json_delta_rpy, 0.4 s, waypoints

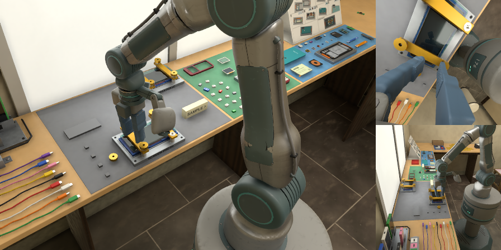R 421 -69 82, -11 1 -99, -98 18 11, 31. Base. Camera 22 474 760, 30 -67 -68, -88 -47 6

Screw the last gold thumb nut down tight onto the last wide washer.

{"arm": {"position": {"x": 40.0, "y": 52.1, "z": -31.9}, "rotation": {"roll": -1.0, "pitch": -5.8, "yaw": 8.1}}, "base": {"forward": 0.3, "left": 0.2, "turn_left": 0.0}}
